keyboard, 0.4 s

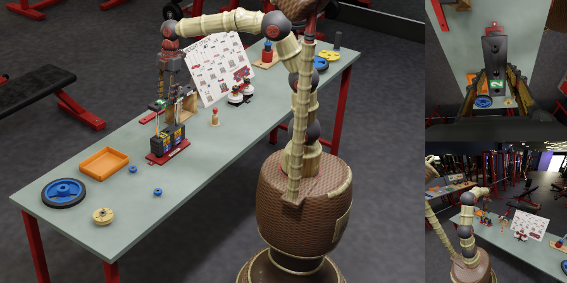R -176 1192 2040, -9 99 -14, 80 -1 -60, 49. Base. Camera 1463, 1 57 82, 100 -1 0

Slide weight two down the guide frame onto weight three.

> d1 f14 s1 x11
